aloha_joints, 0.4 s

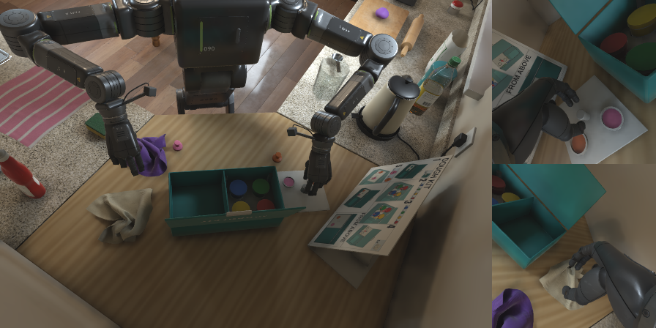R joints 97 81 -95 127 69 -62 42, 406 -304 183, 0 0 -100, 98 18 0, 40, tips 15 20 124, 24 74 125, 6 75 125, -10 40 66, -21 39 60. L joints 86 57 -106 108 49 -48 58, 493 229 55, 0 0 -100, -98 22 0, 37, tips 15 -21 124, 24 -73 125, 6 -73 125, -10 -40 66, -22 -39 60. Torso joints 392. Base. Camera 926 -199 988, -49 22 -85, 22 97 12
[1.504, 0.987, -1.852, 1.893, 0.853, -0.831, 1.014, 0.39, 0.015, -0.021, 0.124, 0.024, -0.073, 0.125, 0.006, -0.073, 0.125, -0.010, -0.040, 0.066, -0.022, -0.039, 0.060, 1.701, 1.406, -1.653, 2.220, 1.198, -1.086, 0.735, 0.42, 0.015, 0.020, 0.124, 0.024, 0.074, 0.125, 0.006, 0.075, 0.125, -0.010, 0.040, 0.066, -0.021, 0.039, 0.060, 0.392, 0.000, 0.000, 0.000]

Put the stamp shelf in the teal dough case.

[1.458, 0.973, -1.856, 1.856, 0.814, -0.790, 1.019, 0.37, 0.015, -0.022, 0.124, 0.024, -0.072, 0.126, 0.006, -0.073, 0.125, -0.010, -0.041, 0.066, -0.021, -0.039, 0.060, 1.701, 1.406, -1.653, 2.220, 1.199, -1.086, 0.735, 0.42, 0.015, 0.019, 0.125, 0.024, 0.074, 0.125, 0.006, 0.075, 0.126, -0.010, 0.040, 0.066, -0.021, 0.039, 0.060, 0.392, 0.000, 0.000, 0.000]
